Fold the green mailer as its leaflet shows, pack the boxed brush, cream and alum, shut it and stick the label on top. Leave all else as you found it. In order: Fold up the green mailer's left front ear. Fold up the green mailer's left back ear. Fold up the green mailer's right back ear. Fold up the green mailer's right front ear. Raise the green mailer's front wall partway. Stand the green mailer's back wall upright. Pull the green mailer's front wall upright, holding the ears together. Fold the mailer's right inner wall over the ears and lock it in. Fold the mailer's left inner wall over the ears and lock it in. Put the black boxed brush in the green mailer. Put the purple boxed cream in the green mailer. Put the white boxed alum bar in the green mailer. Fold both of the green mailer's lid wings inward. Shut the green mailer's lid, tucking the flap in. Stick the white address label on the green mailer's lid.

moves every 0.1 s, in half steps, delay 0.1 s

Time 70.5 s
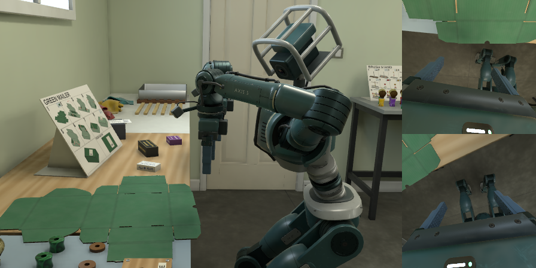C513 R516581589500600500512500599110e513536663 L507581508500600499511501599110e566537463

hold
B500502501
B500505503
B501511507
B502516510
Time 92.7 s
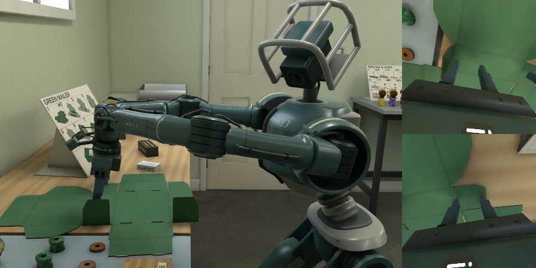C513 R426613563497600492488507599046e490562608 L434607505483598498488500599045e504551463

R497530511 L500550500e496520500
R500520500 L500526500
R500508500
hold
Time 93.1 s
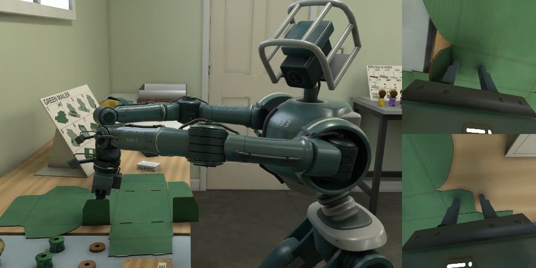C513 R426617568501600491488509599046e490564610 L433617505482598498488500599045e504555463

hold
R501504490
R502506480
R502506473
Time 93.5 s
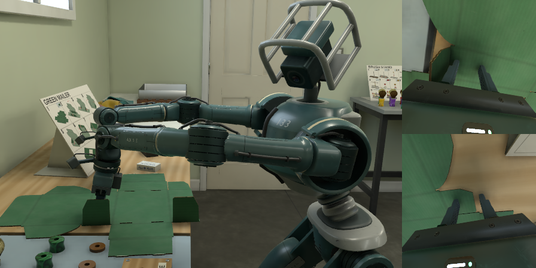C513 R426618568501600492488508599047e490565610 L433617505482598498488500599045e504555463

R504508472
R502508480
R502506485
R502490485
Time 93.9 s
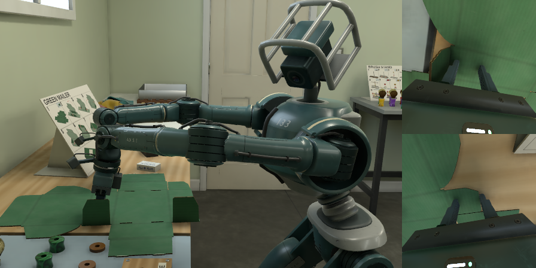C513 R426618565500600493488507599048e489565608 L433617505482598497488500599045e504555463

R502472480
R503460475
R504460472
R505464466
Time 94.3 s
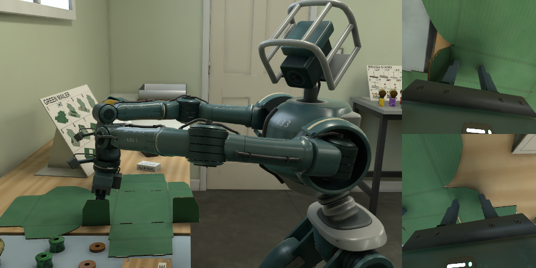C513 R427613563500600493489507599048e489562606 L433617505482598498488500599045e504555463

R505470469495498499500
R501486495484498496500
R497502525472498496500
R491516540467500496500
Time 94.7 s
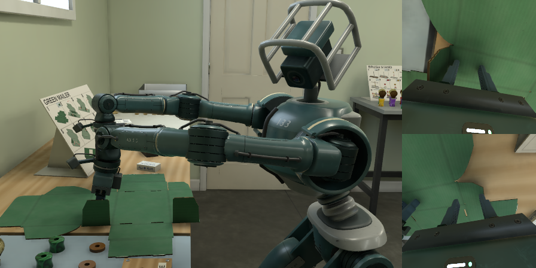C513 R427606560501599488488512599046e489560605 L433617505482598498488500599045e504555463

R493526527469500495500
R498536508469500495500
R499536498472502496500
R498524497484500496500
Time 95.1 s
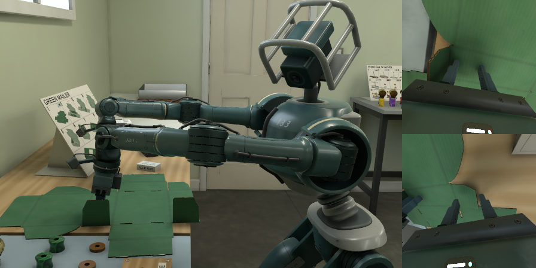C513 R426612566504593463489538592046e492569618 L433617505482598498488500599045e504555463

R499506494495500499500e501500502
R503486475499502503500e501488502
R505472457500504507500e501484502
R505462446500504512500
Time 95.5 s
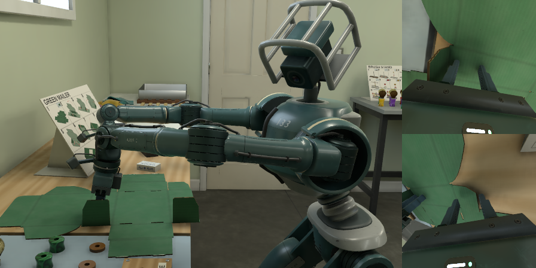C513 R427613563504591458489542590046e492569618 L433617505482598497488500599045e504555463

R507460442499504514500
R507468442500506516500
R508480439500508516500
R509496434501506513500
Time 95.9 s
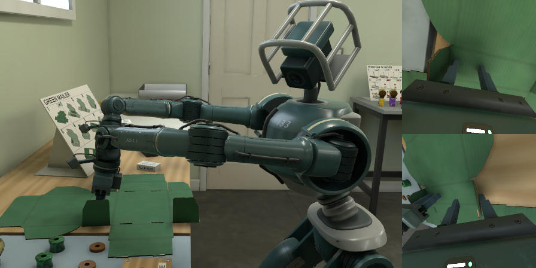C513 R428604551492591459488540591046e492565618 L433617505482598497488500599045e504556463

R508512435503504510500
R506528440
R505538450
R504542467500500500500e495512480
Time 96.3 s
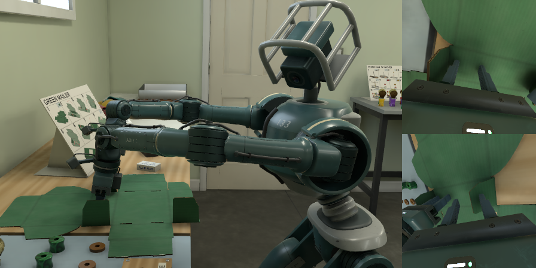C513 R430606537484591461488538592046e490565612 L433617505482598498488500599045e504556463

R500538481
R499522491
R499502498
R499472498500500500500
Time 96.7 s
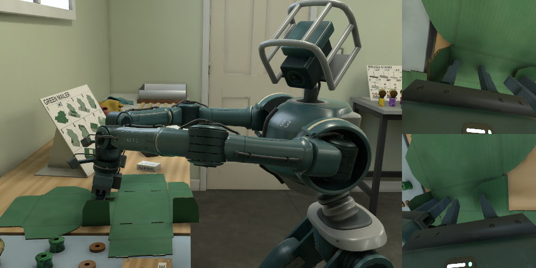C513 R430613532484591461488537592046e489568609 L433617505482598497488500599045e504556463

R499438498499502503500
R498422501499502505500
R504426507501502502500 L502512503
R531452528511498496500e507462519 L501496506
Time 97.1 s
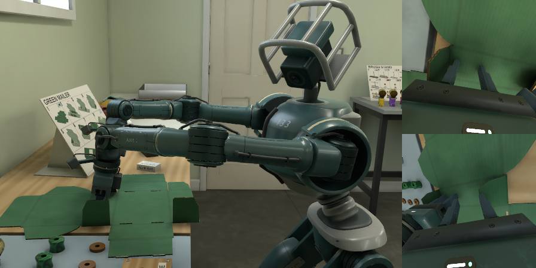C513 R431601532481590461488537592046e490563609 L433617505482598498488500599045e504556463

R560478550522496489500e513464537 L507480508
R571494567523496488500 L534474510501500497500
R570500570522496489500 L564480510501500495500
R566508575521498492500 L579490511502500492500
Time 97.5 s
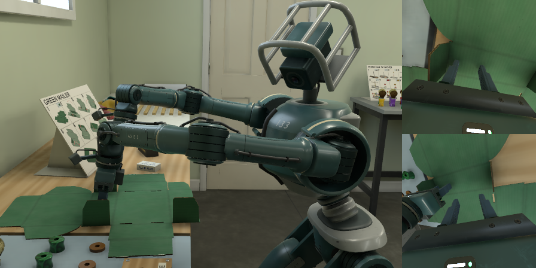C513 R441594542487595472488526596046e492556616 L437614506484599498488500599045e504554461

R561516578519498493500 L583498511501500490500e519478461
R559518579516498492500 L586500511501500490500
R564518576515498493500 L588500510502500492500
R570524563512498493500 L588502510502500492500
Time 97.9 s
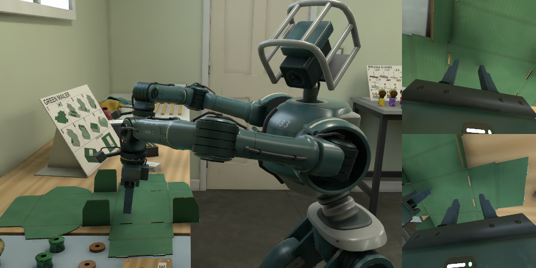C513 R456597558492599486488513598046e497555629 L455612509489599499488500599045e508549452

R578530551507500491500 L586500511501500490500
R581538545503500489500 L586500511501500490500e514488480
R578542540501500490500 L584502512501500490500e513486483
R551554527 L573508510500500493500
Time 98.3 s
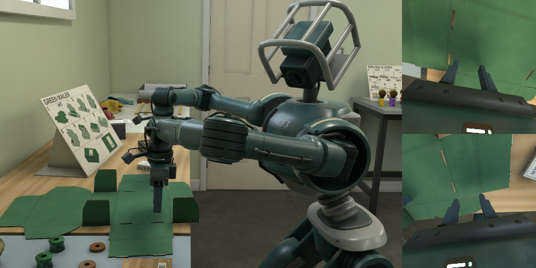C513 R473603570498600491488509599046e505558642 L474612511495600500488500599045e512547446

R522564517501498497500 L558518507500500493500
R506556506e505520509 L533528504
R502540499e499508498 L510532501
R501522497 L500520500
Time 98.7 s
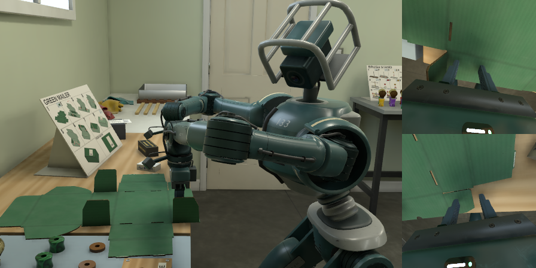C513 R480615574501600491487509599046e509563647 L487616513500600500488500599045e513548444

L500512500
hold
hold
R499504491
R502506480
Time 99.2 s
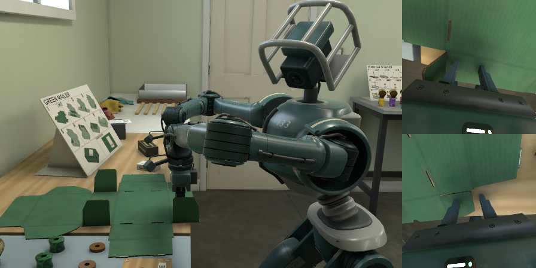C513 R480618574501600492487508599046e508563647 L487617513500600500488500599045e513548444

R502510473
R503510470
R502510476
R502508485
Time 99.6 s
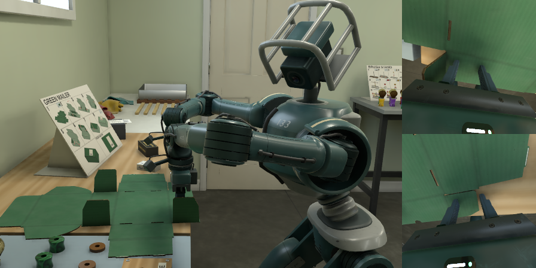C513 R481618571500600494487506599048e506563644 L487617513499600500488500599045e513549444

R501492486
R501474483
R501460478
R502460476
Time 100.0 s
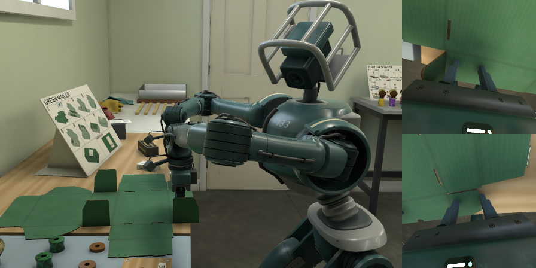C513 R481616569501600494488506599048e505562643 L487617512500600500488500599045e513549443

R503464470
R503468470493500500500
R500484496482500497500
R497500525472498496500
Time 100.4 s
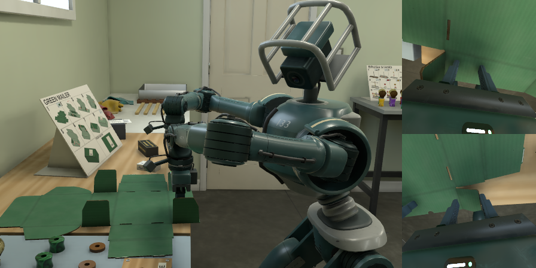C513 R481607566500600493488507599048e503559640 L487617512500600500488500599045e513549443

R494516536467500496500
R495526526467500496500
R496534512469500495500
R498534501472500496500
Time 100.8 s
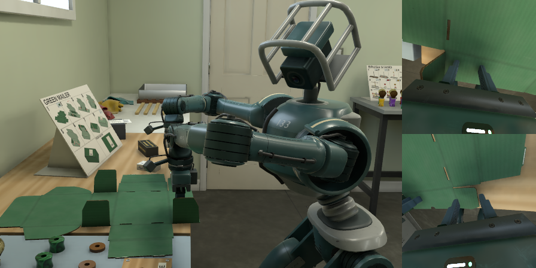C513 R480611571504595468488532594046e516567654 L487617512500600500488500599045e513549443

R499522498483500499500e518508515
R499506494495500499500
R502486476
R505470455
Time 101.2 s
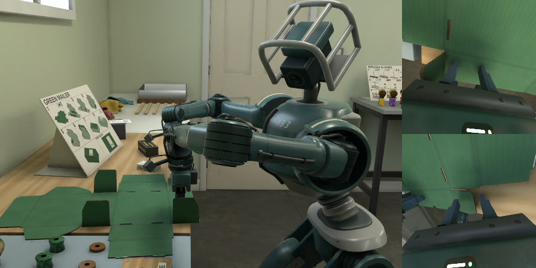C513 R480614571505591458489542590046e518568656 L487617512500600500488500599045e513549443

R508460446
R508460444502500499500
R508468439503500501500
R509480437503500501500
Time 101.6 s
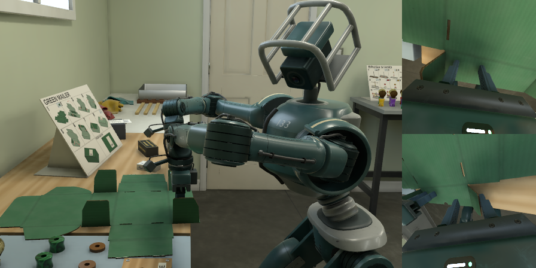C513 R482607560505591459489541590046e511565650 L487617512500600500488500599045e513549443

R508498435504500500500
R508514435504500500500
R507528442503500501500
R505540455e478504464
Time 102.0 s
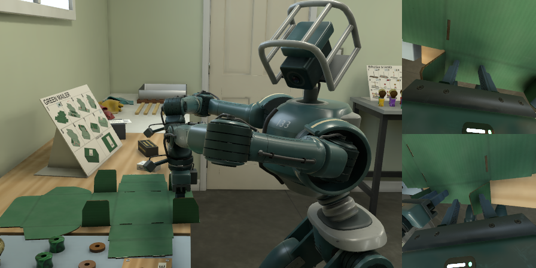C513 R483605546505592462489538592046e501563638 L487617512500600500488500599045e513549443

R505542469e485510472
R503536482
R499522491
R500506496
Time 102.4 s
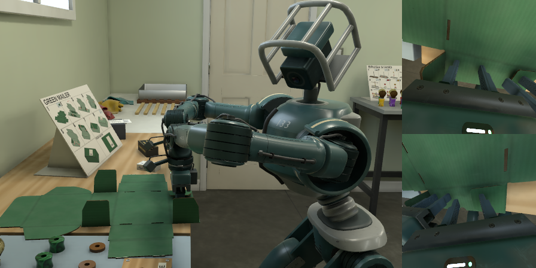C513 R484613538504593463489537592046e497565631 L487617512500600500488500599045e513549443

R499486498
R499462498
R499446498
R498442501
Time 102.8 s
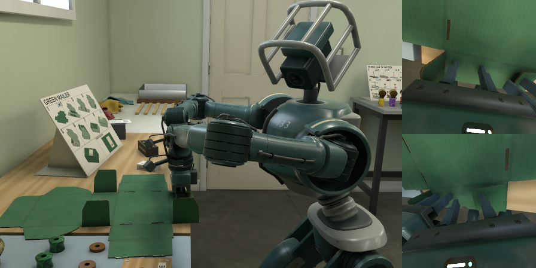C513 R485609538504593463489537592046e497564631 L487617512500600500488500599045e513549443

R498444501
R501448506502500499500 L499510503
R513464529510500501500e509468507 L498494501
R525482553520500502500e515468521 L493476500
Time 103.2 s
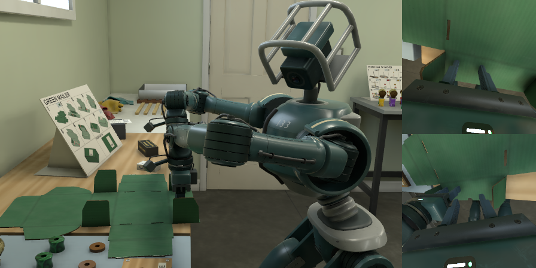C513 R485597539504593463489537592046e497558631 L487617512500600500488500599045e513549444

R532496560523500503500 L466472509
R534504557525500503500 L438482521
R534512552525500503500 L422494530
R535518547525500503500 L418498531e472504559
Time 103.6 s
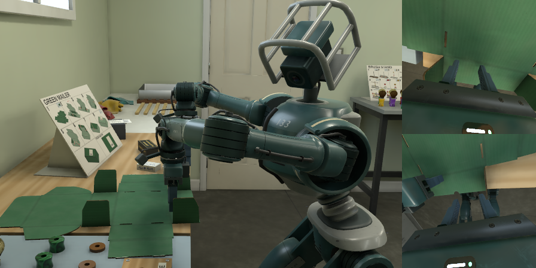C513 R491595551502598479488521597046e501553635 L480613515500600500488500599045e511547447

R537520543527500502500 L416500532
R534518538524498502500 L421500528
R519512524514498501500 L452500517
L484500508
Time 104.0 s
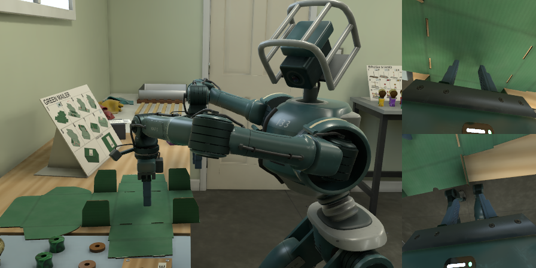C513 R499599560500600498487502599046e502550635 L462612521501600500488500599045e505550461

hold
hold
R500500500500500500460 L501500497501500502540
R501504497500500500460 L501500495500500500540
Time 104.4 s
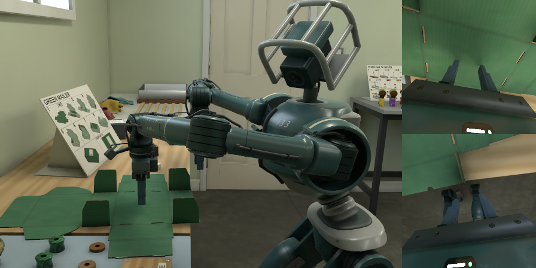C513 R500599561500600500487500599046e502550635 L460612522501600500488500599045e505550463

R498526497500500500460 L501500497500500500540
R494548494500500500465 L500500500500500500540
R491554493 L500500500500500500540
R489550493 L500504500
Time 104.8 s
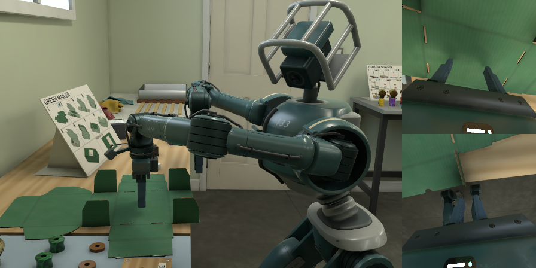C513 R499605560500600500487500599018e501553635 L460612522500600500488500599077e505550462

R487542494e494514494 L500516500
R485534495 L500530500
R491520496 L502536499
R497504499 L500534500
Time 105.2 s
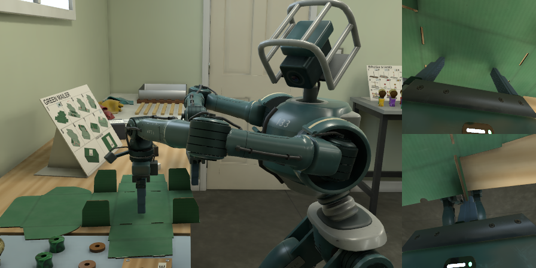C513 R497614559500600500487500599000e499557633 L460616522500600500488500599108e504552462

R493482500 L500524500
R484466500 L500526500
R481460500
R474460499
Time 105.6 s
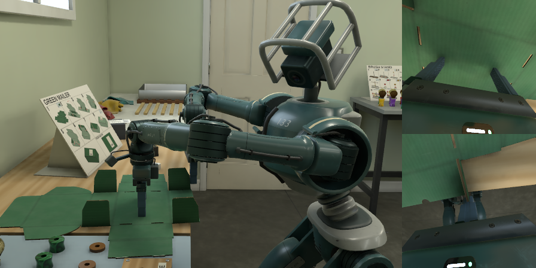C513 R496611559500600500487500599000e499556633 L461617522500600500488500599107e504553462

R466462497
R457462495
R449466493
R442474493
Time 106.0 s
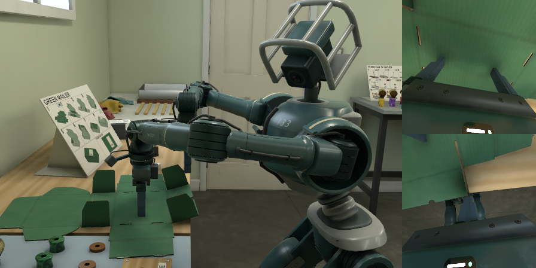C513 R490602559501600500487500599000e499552632 L460617522499600500488500599107e504553462

R438484493
R436494494
R437506491e491500482
R438516493e490504480
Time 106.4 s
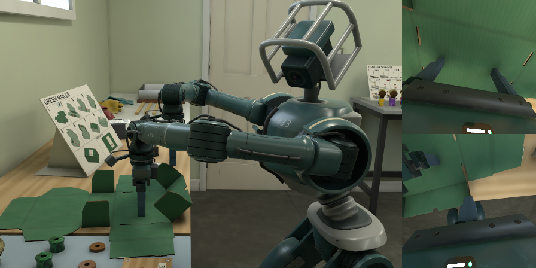C513 R477597557501600500487500599000e497551627 L460617522499600500488500599107e504553462

R443524495e490508480
R453532496
R472530496
R490522499
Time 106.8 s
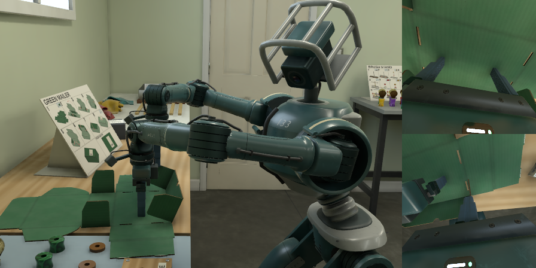C513 R467598556500600500488500599000e496551624 L460617522499600500488500599107e504553462

R496494500
R488468500500500500500
R457462495498500508500
R427470490498500515500
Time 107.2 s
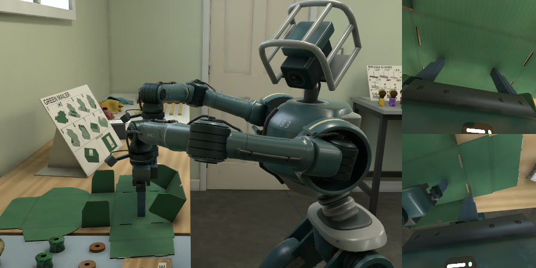C513 R464595556500600500488500599000e495550623 L460617522499600500488500599107e504553462

R408486487497500518500
R403496486498500520500e490494464
R398504486498500520500e490496460
R398506486497500518500
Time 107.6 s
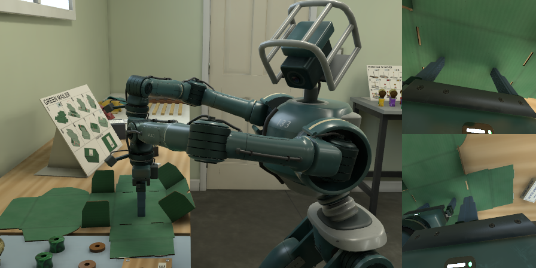C513 R446591554487599498488500599000e493549616 L460617522499600500488500599107e504553462

R401518487498500515500
R401528487498500513500
R401534487499500510500
R410536486500500507500
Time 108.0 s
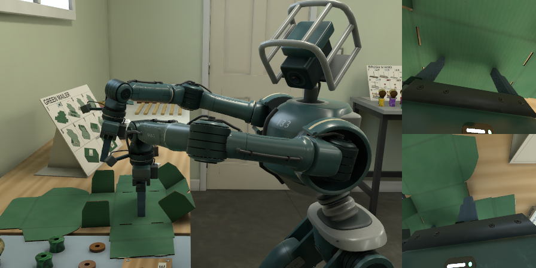C513 R425594551476597497488500599000e490551604 L460617522499600500488500599107e504553462

R444524492
R480508498499500503500
R496502500
hold
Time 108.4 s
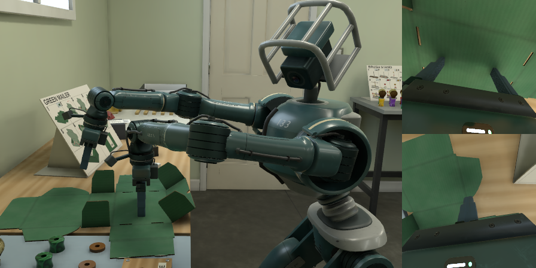C513 R413598550473596497488500599000e489555592 L460617522499600500488500599107e504553462

hold
hold
hold
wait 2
R496506500
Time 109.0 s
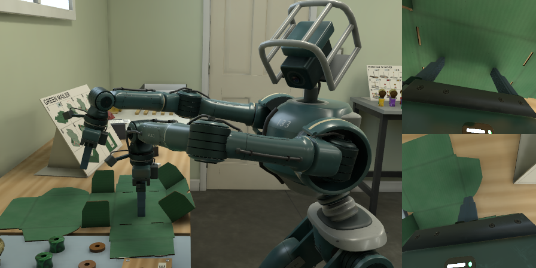C513 R413598550473596497488500599000e489555592 L460617522499600500488500599107e504553462

hold
hold
hold
R495526496499498503500
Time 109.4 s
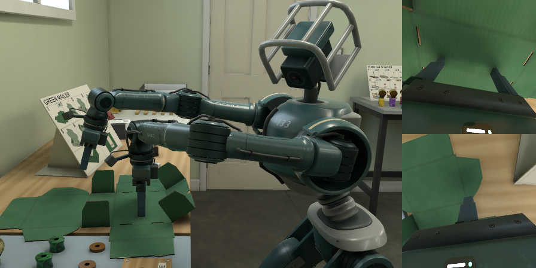C513 R412599550473596497488500599000e489555592 L460617522499600500488500599107e504553462

R496550493499496505500
R496556493e498518513
R496552493499498503500
R499546494
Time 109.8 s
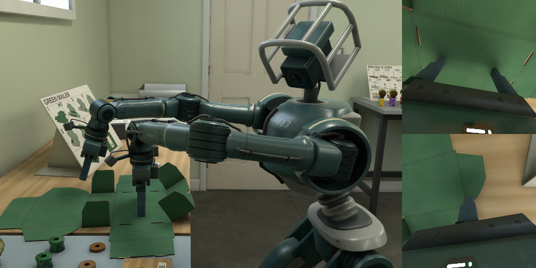C513 R412608549470595496486500599000e489559594 L460617522499600500488500599107e504553462

R499540498
R497522499
R499506498
R508490502
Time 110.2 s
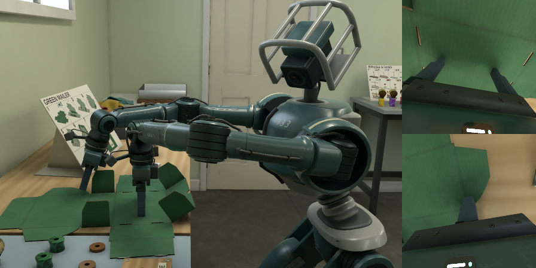C513 R412614548469595496485500599000e488562595 L460617522499600500488500599107e504553462

R516476504
R520470507
R522468505
R522470505500500500500
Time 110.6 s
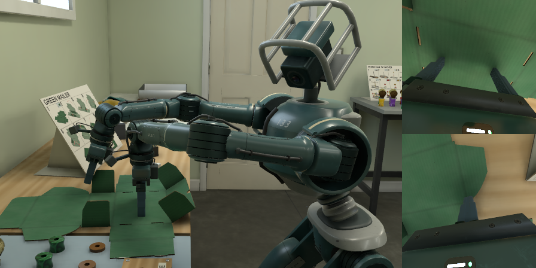C513 R416609549469595495485500599000e489560600 L460617522499600500488500599107e504553462

R525470506
R531470505500498500500
R536472506500500500500
R544478507500500500500e511476538
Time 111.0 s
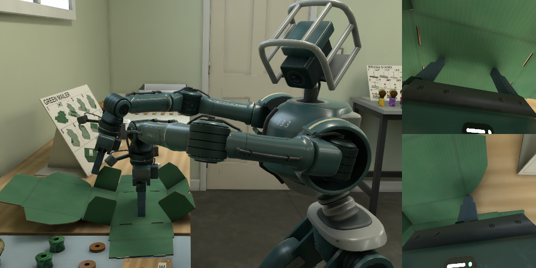C513 R422601550467594495485500599000e490556606 L460617522500600500488500599107e504553462

R552488509
R555502509501500497500
R555512509
R552520509
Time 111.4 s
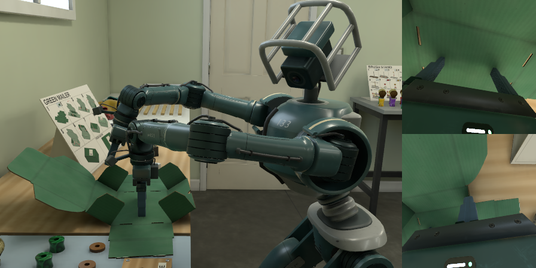C513 R432596552464593495485500599000e493551615 L461617522500600500488500599107e504553462

R549528508
R542534508
R536540509
R530542508
